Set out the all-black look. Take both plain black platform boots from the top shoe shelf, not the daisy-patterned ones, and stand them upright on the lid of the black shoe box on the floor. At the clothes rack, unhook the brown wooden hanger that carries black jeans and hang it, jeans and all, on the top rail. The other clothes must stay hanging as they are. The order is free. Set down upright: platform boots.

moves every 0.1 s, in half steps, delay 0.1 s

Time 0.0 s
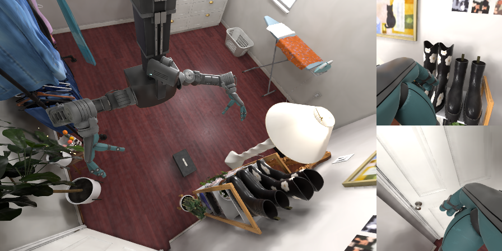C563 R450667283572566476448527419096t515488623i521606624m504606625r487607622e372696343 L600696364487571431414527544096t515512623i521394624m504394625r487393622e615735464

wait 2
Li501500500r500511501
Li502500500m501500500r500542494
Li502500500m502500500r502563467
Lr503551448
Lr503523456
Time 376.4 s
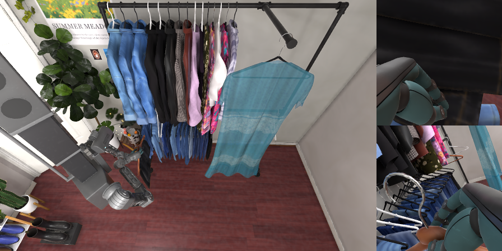C550 R385832460500545589600496502014t515532624i524561625m506560625r490543556e410866363 L356949506549567555416519551000t514456624i521446626m504448625r487449622e274839487

R508506481499506498500 L482492484496494498500t500500499i500501499m500499499r500498500
R510510477499508498500 L478490479492492496500t500505500i500497500m500496500r500495500
R512512470500510500500 L472488474491490495500t500510500i500491501m500493500r500493500
R517516466500512500500 L467484467491488495500i500494500r500493500
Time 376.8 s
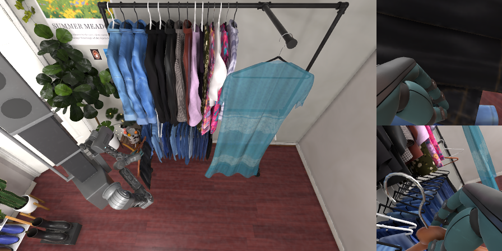C550 R386833456504545589600495498014t515532624i524561625m506560625r490543556e410866360 L352948503548568555415522548000t514457623i522446626m504447625r487447622e270838487

R517516464500512500500 L463484466491486495500t500509500i500494499m500493500r500492500
R517516464500512500500 L463486466489486493500t501506501m500494500r500494500
R522518463500514500500e481514454 L463488466489488493500t501505501i499495500m500494501r500494500
R525522460499516498500e464518442 L460490465489488496500t501504500i499495500m500495500r500495500
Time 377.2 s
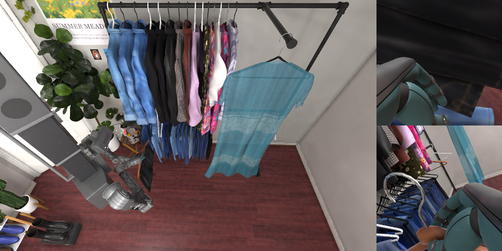C550 R390837449511545588599495490014t515532624i524561625m506560625r490543556e410868353 L345945496546570554412529537015t514468624i522438625m504438625r487438622e262836485

R528526455499520498500e456518431 L449492454486484495500t500503500m500497500r500497500
R535530450500524500500e451514424 L440496446485480494500t500503500i500497500m500497500r500497500
R539532449500526500500e444510422 L434498442485480494500
R542532450500526500500e446504428 L436500444485480494500t500503500i500498500m500498500r500498500
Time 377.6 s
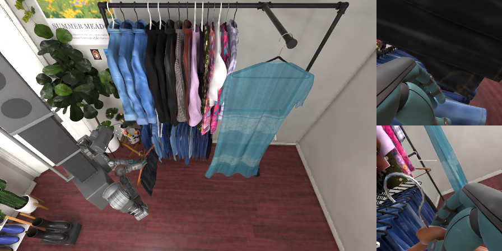C550 R397843440524546586597495476014t515532624i524561625m506560625r490543556e402871339 L334943486542574552409535524024t515472624i521433625m504433625r487433622e255834482

R542532450500526500500e457498435 L434502448486480495500
R540532451500526500500e459496441 L435502447486480495500t500503500i500498500m500498500r500498500
R540530451500526500500e471494449 L436502444485480494500m500498500r500498500
R539530449499526498500e482492458 L433502443485478494500t500503500i500497500m500497500r500497500
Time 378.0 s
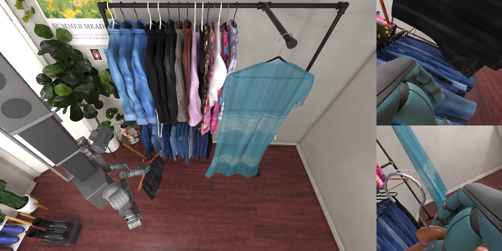C550 R406851429539546580591495458014t515532624i524561625m506559625r490543556e392871325 L319943475538578550409540506029t515475624i521431625m504431625r487431622e249834478

R539528446499526498500e471490454 L434502445486478495500
R537528443502526499500t504529488m500488494e460488452 L435502447486478495500t500503500i500497500m500497500r500497500
R530526441502526499500e449484454 L434502445485480494500
R527524438500526500500e455482459 L433502443485480494500t500503500i500498500m500498500r500497500
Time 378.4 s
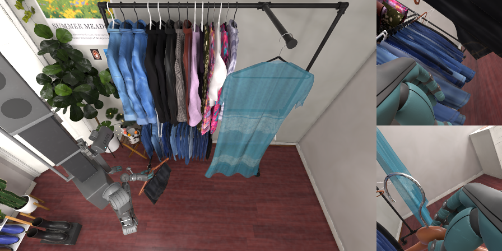C550 R415858417554545571581495442014t515532624i524561625m506560625r490543556e386869314 L305944463533582547411544487035t515478624i521428625m504428625r487428622e245835474

R526522436500526500500e462482461 L434502445483478495500t500502500
R526520436500526500500e454480465 L434504445483478495500t500503500i500497500m500498500r500498500
R522518434499526498500e458478466 L437502445486480495500i500498500
R518516432499526498500e461476467 L434502445486480495500t500503500i500497500m500497500r500498500
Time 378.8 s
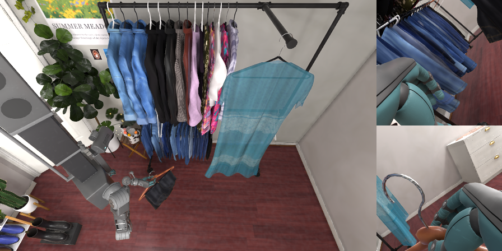C550 R421863403566545560569495428014t515532624i524561625m507560625r490543556e376865305 L290945450530586542416545468040t515481624i521426625m504426625r487425622e242838468

R515516432500526500500e457474468 L434502445486478495500
R517514431500526500500e445472472 L434502445485478494500t500502500i500498500m500497500r500497500
R517516431500524500500e455472475 L434502445485480494500
R517516434500524500500 L435502447485480497500t500502500i500498500m500498500r500497500
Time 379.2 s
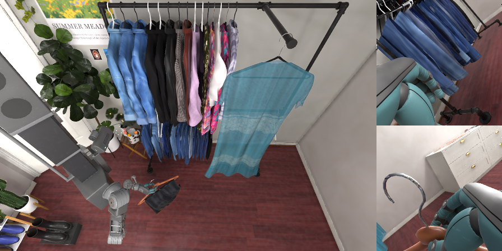C550 R426867388576545546554495416014t515532624i524561625m507560625r490543556e367859298 L276945439527589537425543451046t515484624i521423625m504423625r487423622e239841461

R516512439499522498500 L441502450488482497500
R514510446499520498500 L451502457489484496500t501502500i500498500m500498500
R511510456500518500500 L457502465490486497500
R510508464500514500500 L465502472492490499500r500499500e500510480
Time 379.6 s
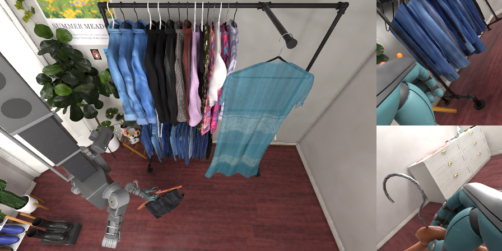C550 R429870374583544534540494409014t515532624i524561625m507560625r490543556e363855294 L263946428526591531433540437049t515485624i521421625m504421625r487420622e237843454

R507504474500510500500 L474500480494492499500t500501500i500499500
R505502481500506500500 L485500487496494498500
R503500490500504500500 L491500492
R500498497
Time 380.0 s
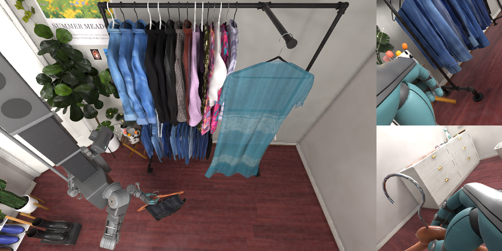C550 R431872368585544527533495406014t515532624i524561625m507560625r490543556e362853292 L257946423525592528438538431052t515486624i521420625m504420625r487419622e236845450

hold
hold
hold
hold
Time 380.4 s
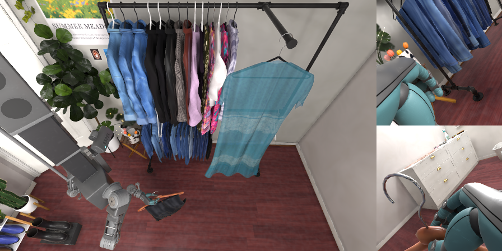C550 R431872367586544527532495405014t515532624i524561625m507560625r490543556e362853292 L256946422525593528438538431052t515487624i521420625m504420625r487419622e236845450

R499494498 L502498499
R500486500e502488499 L503488500e501488502
R500472500e502474499 L501474502e500474500
R500460500e500462500 L500462500e500462500
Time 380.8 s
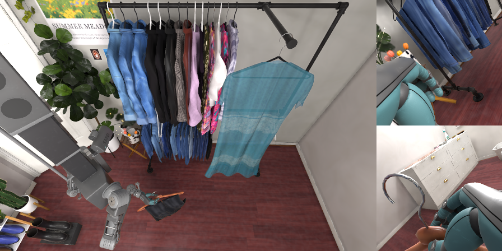C550 R431870367586544527532495405014t515532624i524561625m507560625r490543556e362852292 L257944422525593528438538431052t515487624i521420625m504420625r487419622e236844450

R500450500e499458498 L500454500e498456501
R499444498e497456500 L502446499e497450505
R500448500e499456498 L502452499e498454504
R500454500e500458500 L500458500e500458500
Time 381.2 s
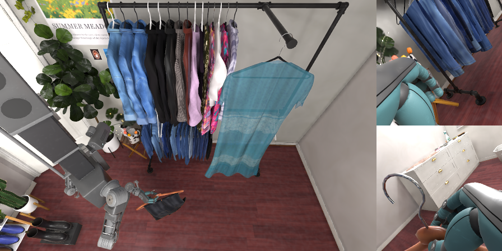C550 R431860367586544527532495405014t515532624i524561625m507560625r490543556e362843292 L257934422525593528438538431052t515487624i521420625m504420625r487419622e236834451

R500456500e500458500 L500460500e500458500
R500456500t506529488e500458500 L500458500e500458500
R500456500e500458500 L500458500e500458500
R500458500e500458500 L503460500e500458500
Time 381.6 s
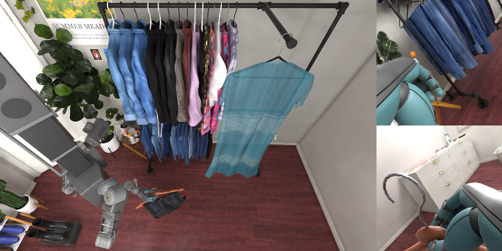C550 R431852367586544527532495405014t515532624i524561625m507560625r490543556e362834292 L256926422525593528438538431052t515487624i521420625m504420625r487419622e236825451

R499456498e499458498 L502458499e500458500
R499458498e499458498 L502460499e500460500
R500458500e500458500 L500462500e502460499
R500456500e500456500 L501460502e502458499
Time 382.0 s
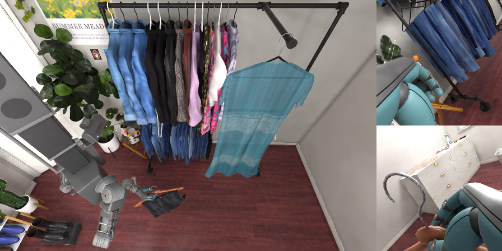C550 R431842367586544527532495405014t515532624i524561625m507560625r490543556e362825292 L256916422525593528438538431052t515487624i521420625m504420625r487419622e236816451

R502458499e500456500 L500462500e502460499
R500468497e500458500 L500470500e503466495
R500482500e500474500 L502484499e503480495
R500492500
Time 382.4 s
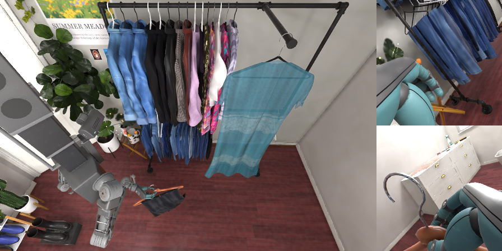C550 R431835367586544526532495405014t515532624i524561625m507560625r490543556e362816292 L256909423525593528438538431052t515487624i521420625m504420625r487419622e236808450

R500496500
hold
hold
hold
B502497502
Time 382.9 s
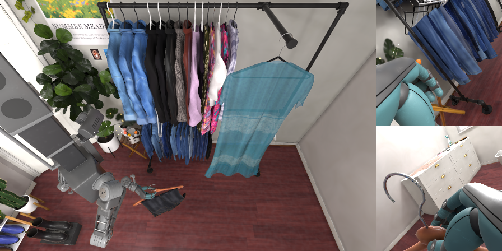C550 R431835367586544527532495405014t515532624i524561625m507560625r490543556e362815292 L256909422525593528438538431052t515487624i521420625m504420625r487419622e236807450

B508490508
B518479516
B526467524
B532458530
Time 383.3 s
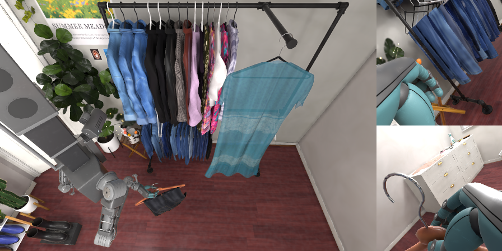C550 R435835369585545528534495406014t515532624i524561625m507560625r490543556e369815292 L259908420524593529440538430052t515487624i521420625m504420625r487419622e240807448

B536453533
B536450535
B533450534
B529455531
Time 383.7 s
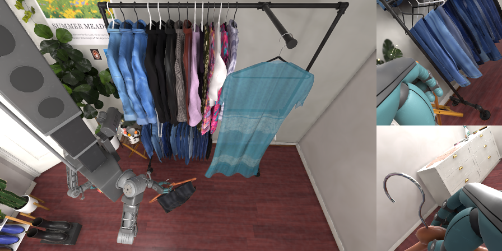C550 R464835379581544537544495410014t516532624i524561625m507560625r490543556e401815295 L284909411521592531448538424052t515487624i521420625m504420625r487419622e258807437

B523462526
B515473519
B508485510
B503494503
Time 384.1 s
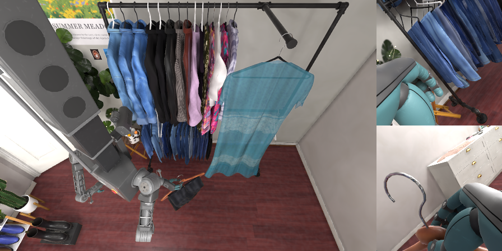C550 R481834385579544543550495414014t516532624i524561625m507560625r490543556e426815297 L299909404519592533453538420052t515487624i521420625m504420625r487419622e272807428

B503495499
B507488499
B511479500
B515471500
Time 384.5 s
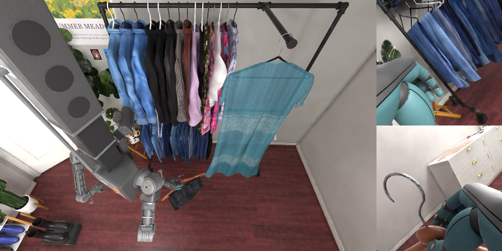C550 R484835385578545543550495414014t516532624i524561625m507560625r490543556e431815297 L301908404519593533453538420052t515487624i521420625m504420625r487419622e276807427

B519464500
B522458500
B525453500
B527449500
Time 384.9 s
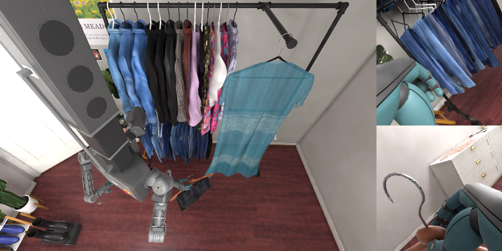C550 R502835384579544543550495414014t516532624i524561625m507560625r490543556e447815297 L320909404519593533453538420052t515487624i521420625m504420625r487419622e292807427

B529444500
B531441500
B532439500
B533437500
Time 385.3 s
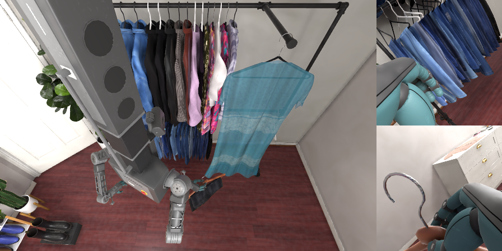C550 R530835383579544543550495414014t516532624i524561625m507560625r490543556e473815295 L348909402519593533453538420052t515487624i521420625m504420625r487419622e319807426

B534436500
B534436500
B533437500
B532439500
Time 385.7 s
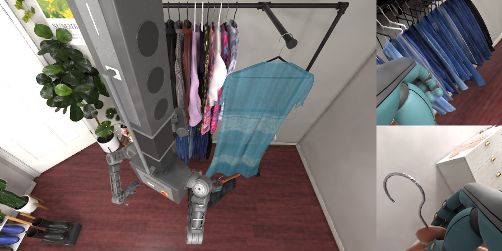C550 R561835382579544543550495414014t516532624i524561625m507560625r490543556e504815294 L379909401519593533453538420052t515487624i521420625m504420625r487419622e349807424

B531442500
B529445500
B526449500
B524454500
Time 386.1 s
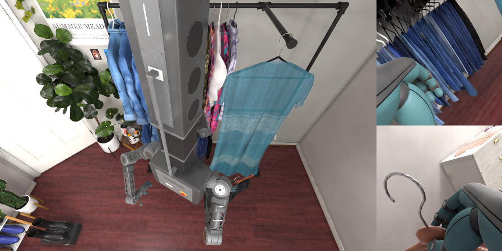C550 R588835381579544543550495414014t516532624i524561625m507560625r490543556e532815293 L407909400519593533453538420052t515487624i521420625m504420625r487419622e378807423

B522460500
B518466500
B514472500
B511479500
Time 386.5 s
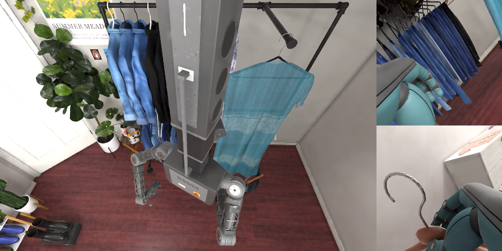C550 R606834380579544543550495414014t516532624i524561625m507560625r490543556e552815292 L424909399519592533453538420052t515487624i521420625m504420625r487419622e398807422

B507486500
hold
B501499500
B501500500
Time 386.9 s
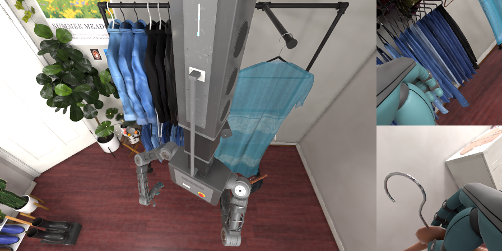C550 R613835379579544543550495414014t516532624i524561625m507560625r490543556e560815292 L431909398519593533453538420052t515487624i521420625m504420625r487419622e405807422

B501498500
B501496500
B502495500
B503495500
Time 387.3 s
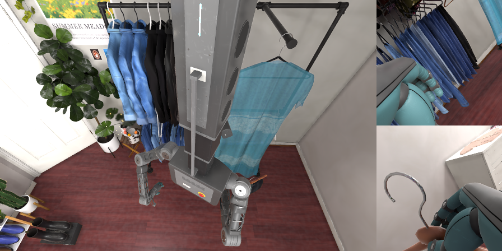C550 R613835379579544543550495414014t516532624i524561625m507560625r490543556e560815292 L431909398519593533453538420052t515487624i521420625m504420625r487419622e406807422

B504495500
B504494500
B503492500
B504492500
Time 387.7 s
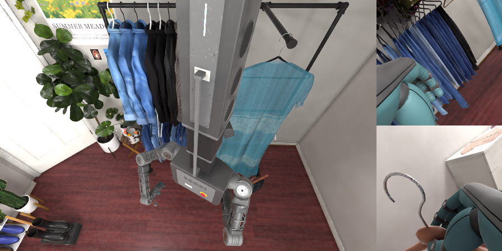C550 R616835380579544543550495414014t516532624i524561625m507560625r490543556e563815292 L434909399519593533453538420052t515487624i521420625m504420625r487419622e409807422

B505492500
B504491500
B504491500
B505491500
